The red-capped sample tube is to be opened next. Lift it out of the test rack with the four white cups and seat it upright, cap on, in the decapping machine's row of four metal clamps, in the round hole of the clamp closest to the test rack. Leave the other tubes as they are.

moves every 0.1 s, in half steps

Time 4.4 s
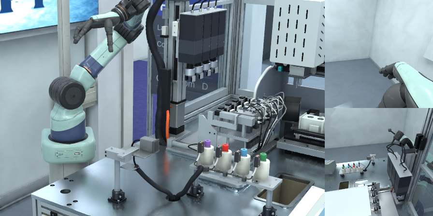C517 R443577702484582446406470482096t515488623i521606624m504606625r487607622l472604602e464582825

hold
Rm500498500
Ri498500500m500481499r500489501l500498501
Ri496500500m500456485r500458494l502476507
Ri495500500m502445462r502437467l506446496
Rm502460457r503450448l507439468
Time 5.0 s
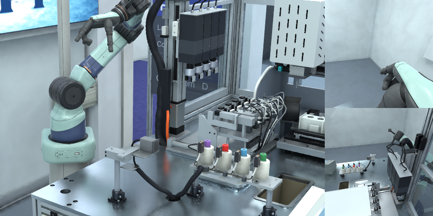C517 R443577702484582446406470482075t515488623i517605624m505552599r488549602l476562605e464582825

Ri498500500m502483470l505462455
Rm501496487l501489465
Rm500499494l500500486
Rt500501500i500499500m500500495r500501495l500501494
R504502498501496503500t500512501i500489501
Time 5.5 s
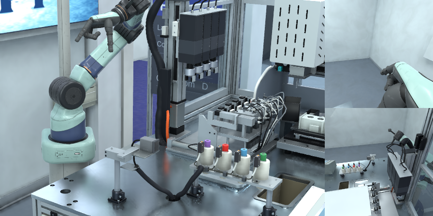C517 R443577702484582446406470482069t515489623i515604624m506544575r490540568l478538561e464582825

R508504495503490507500t500514501i500487501
R518508490505476515500t500515501i500485501
R531514482511458524500t500513500i500486500
R544522473514442530500t500513500i500487500
R554526468518432535500t500513500i500488500
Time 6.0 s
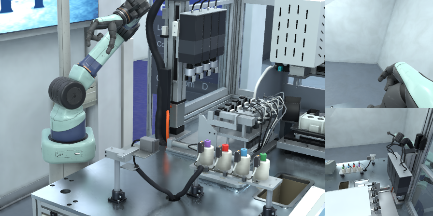C517 R448579699485583447417460461035t515512624i516580625m506544574r490540566l478539560e460580828

R561530466518426535500t500511500i500488500
R565530463520422532500t500509500i500493500
R568532461519420529500t500507500i500495500
R571534458521418526500t500502500i500497500
R574536455520418520500i499500500
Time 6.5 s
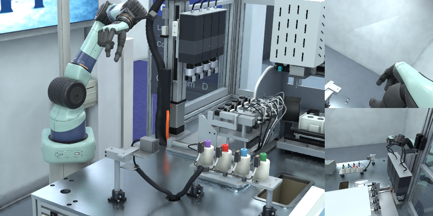C517 R461585692493588453457455422019t515523624i516570625m506544574r490540566l478539560e443570829

R576538454520416518500t500506499i500493499m500500499r500500499l500501499
R579540451518416512500t500501500i500499500m500500501
R583542449515414510500t501508499i501492499m500500499r500500499
R587544447514414507500t500499500i500502500m500500501r500500501l501500501
R591546445510414507500i499502500r500500501
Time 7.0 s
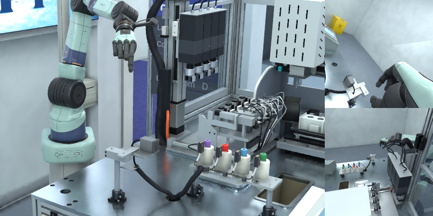C517 R475592684507593463504462407011t516528624i516565625m506543574r490540566l479539559e420554812

R598548442506414506500
R601552440502414508500
R608554437497416512500
R614556436492418516500
R619558434487422520500
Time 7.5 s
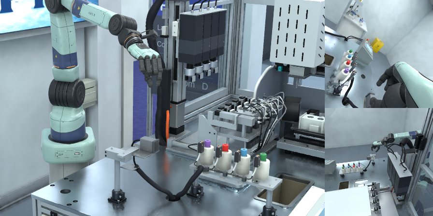C517 R497603673518594472560467427016t515525624i515568625m506544575r490540566l479539560e403548776

R625562433485424523500
R630564429483426527500
R633568427481428528500
R636570426483432530500
R640572424483434530500
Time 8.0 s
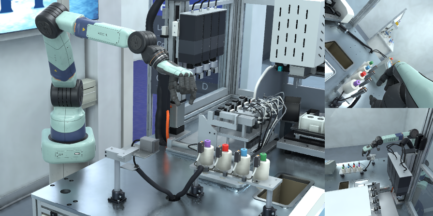C517 R522614660514594470592476468016t515525624i515568625m506544575r490540566l479539560e404562732

R642574425485440531500
R642576425486446529500
R632572433488456526500
R616566442490468520500
R589552458491478513500
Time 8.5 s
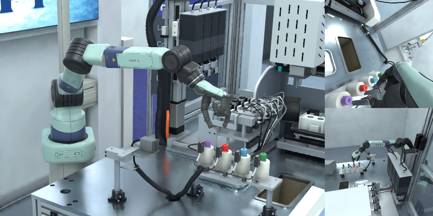C517 R547627647508594466600491500016t515525624i515568625m506544575r490540566l479539560e431589709

R562538471
R535522482
hold
hold
R503500499500500500500
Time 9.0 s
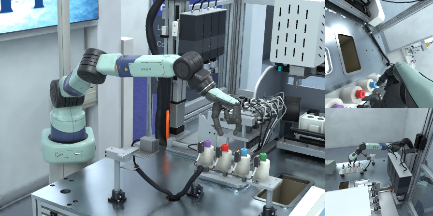C517 R554631644507593464600494504016t515525624i515568625m506544575r490540566l479539560e443598709

hold
hold
R498502499
R496508502
R492518505
R490530505
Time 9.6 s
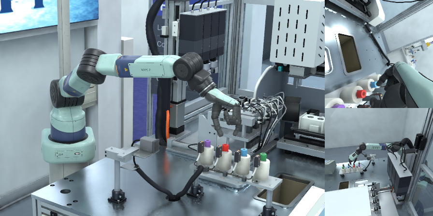C517 R553632644507593464600494504016t515525624i515568625m506544575r490540566l479539560e442597708

R490540505
R492548505
R496550502e483510486
R499544502e489512488
R500534500e492512490
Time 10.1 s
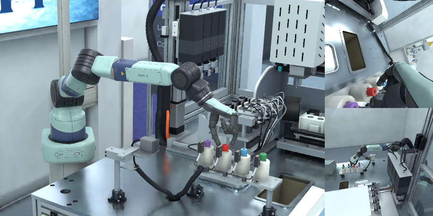C517 R552640645507593464600494504016t515525624i515568625m506544575r490540566l479539560e438598706

R500522500
R500512500
hold
Rt500504500i500496500
hold
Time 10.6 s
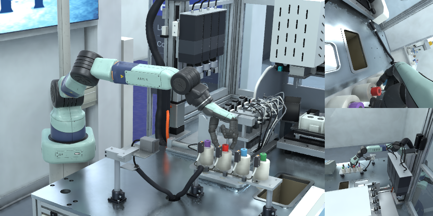C517 R552643645507593465600494504015t515526624i515568625m506544575r490540566l479539560e438599705

Rt500504500i500496500
Rt500503500i500496500
Rt500503500i500496500
Rt500503500i501496500
Rt499500500i500499500
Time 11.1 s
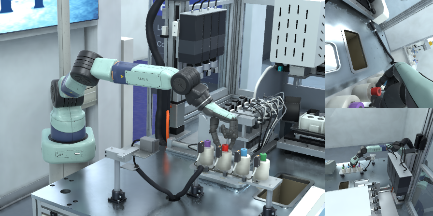C517 R552643645507593465600494504008t515530624i515563626m506543574r490540566l479539560e438599705

Rt500505499i500495499m500500499r500500499l500500499
Rt501510497i501490497m500500497r500500497l500500497
Rt502512496i502488496
Rm500500497r500500497l501500497
Rt501512497i502488496m500500497r500500497l501500498
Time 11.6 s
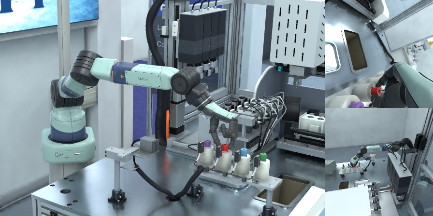C517 R552643645507593465600494504006t516531624i516561625m506544572r490540563l479539557e438599705

Rt501513497m500500497r500500497l501500498
Rm500500497r500500497l500500498
hold
Rm500500497r500500497l500500498
hold
R500498500m500500497r500501498l500501498
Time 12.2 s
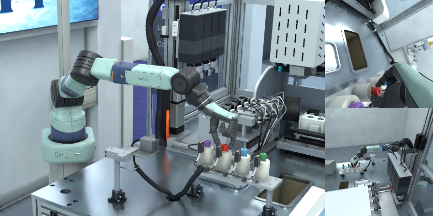C517 R552643645507593465600494504006t515531624i516561625m506544566r491540558l479540553e438599705

R500484500
R500466500m500501497r499501499l500501499
R500444500
R500426500r499501499l500501499
R500412500
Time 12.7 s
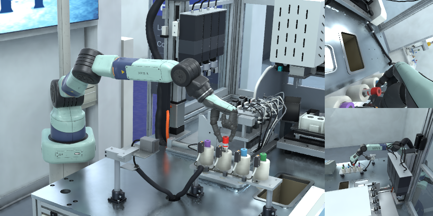C517 R552635644507593465600494504006t515531624i516561625m507545563r490541557l478541551e439597707

R499402502
R501398510r500502499
R501400520499496502500
R506416554499488502500
R510434588499480502500e482462517
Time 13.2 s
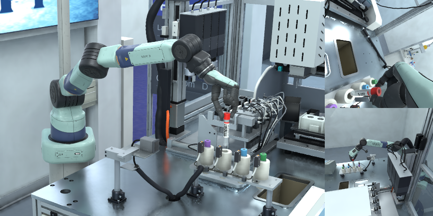C517 R552617649508593464600494507006t515531624i516561625m507545563r490543556l478542551e444593712

R512454620500470500500
R514468636500464500500
R514478643500456500500
R515482646502452501500
R515488641502450501500
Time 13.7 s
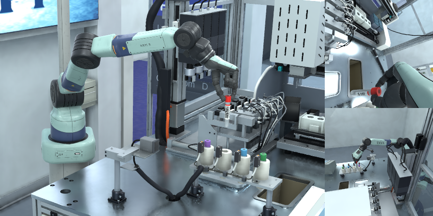C517 R555611674517593467595495532006t515531624i516561625m507545563r490543556l478542551e436585714

R515490641502450501500
R514492636502450501500
R514494636500450500500e498502496
R514496636503450499500
R515498639503450499500
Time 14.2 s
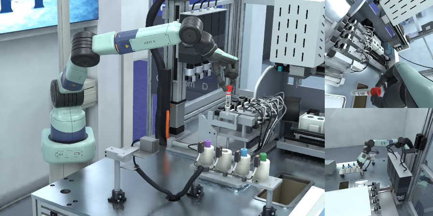C517 R559610701526593474579495561006t515531624i516561625m507545563r490543556l478542551e435584714

R515498641503450499500
R516498644500452500500
R515502646500456500500
R515506646500460500500
R514512636502468501500e528504511
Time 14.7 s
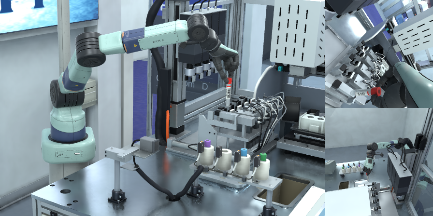C517 R562610729533593483558495582006t515531624i516561625m507545563r490543556l478542551e439584716

R514516621502476501500e525504509
R510522590
R507524562
R504518534
hold
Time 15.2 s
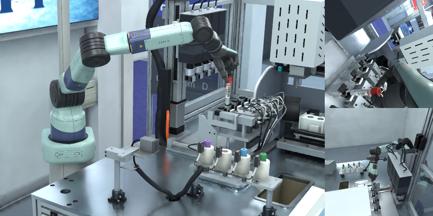C517 R563614744533593486551494586006t515531624i516561625m507545563r490543556l478542551e442585717

R501504506
hold
hold
R500506500498500499500
R501512498
R501520498496500499500
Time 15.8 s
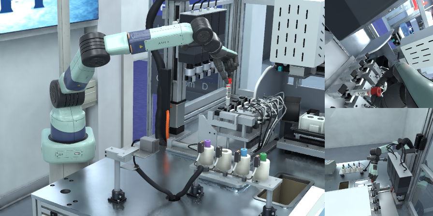C517 R563615744534593486551495586006t515531624i516561625m507545563r490543556l478542551e442585717

R501522498
R500526500
R500530500
R500536500
R500540500
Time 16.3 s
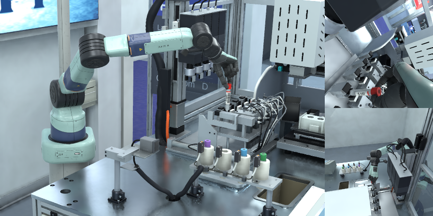C517 R564620744534593485551496586006t515531624i516561625m507545563r490543556l478542551e441586716

R500544500
R500546500
R500548500
R500548500
R500546500
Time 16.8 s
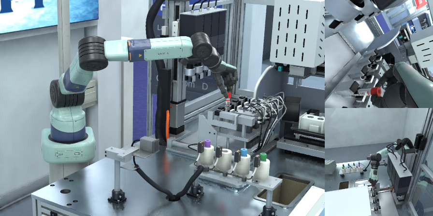C517 R564628744533593485551496586006t515531624i516561625m507545563r490543556l478542551e441588714

R500544500
R500538500
R500530500
R500520500
hold
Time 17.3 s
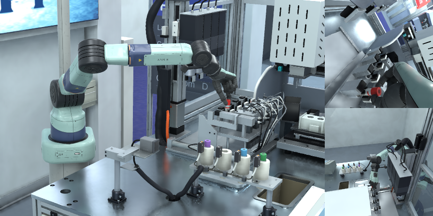C517 R564635744533593485551496586006t515531624i516561625m507545563r490543556l478542551e441590713

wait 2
Rt501507498i501494498
Rt501500500i500499500
Rt500498500i500502500
Rt500496500i500504500
Rt500494500i500507500m500500502r500499502l500499501
Rm500497504r500498505l501497503
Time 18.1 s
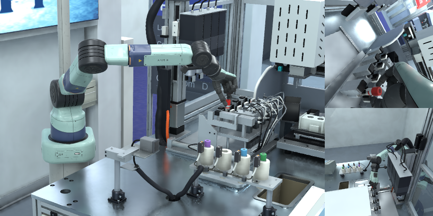C517 R564636744533593485551496586015t515526624i515567625m507545564r490543557l478541552e441590713

Rm500498507r500499504l501498505
Rt500499500m500499507r500497504
R500492500t500497500i500503500m500501506r500498504l500500502
R500476500m500500502l500501503
R499454497t500491500i500508500m500500502r500500502e499492504
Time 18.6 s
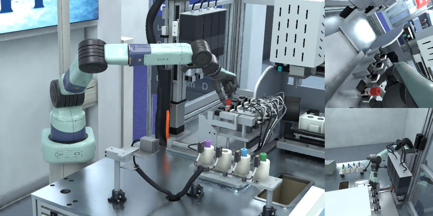C517 R564634744534593485551496586020t515522624i515572625m507543572r490540564l478539557e441590713

R495428492m500500502r500500502l500500502
R489414476t500493500i500507500l500500501
R482410455r500501502
R474422433l501500501
R469440420
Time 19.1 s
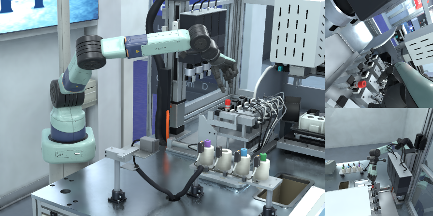C517 R561619737534593485551496586032t515514624i515580625m507543574r490540566l479540559e439587714

R469458423
R473474432
R481486452
R490494472
hold
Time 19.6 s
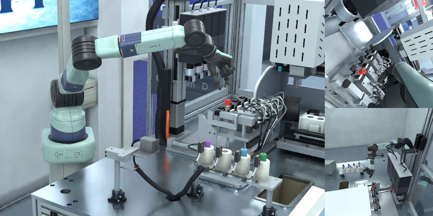C517 R557615727534593485551496586033t515514624i515580625m507543574r490540566l479540559e435587712

hold
hold
hold
hold
hold
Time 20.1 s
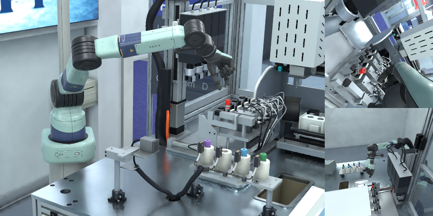C517 R557615726534593485551496586033t515514624i515580625m507543574r490540566l479540559e435587712

hold
hold
hold
hold
hold
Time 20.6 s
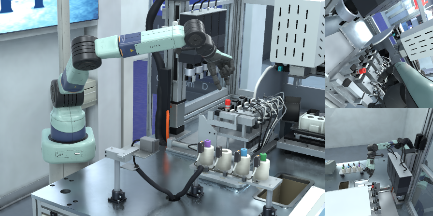C517 R557615726534593485551496586033t515514624i515580625m507543574r490540566l479540559e435587712

done
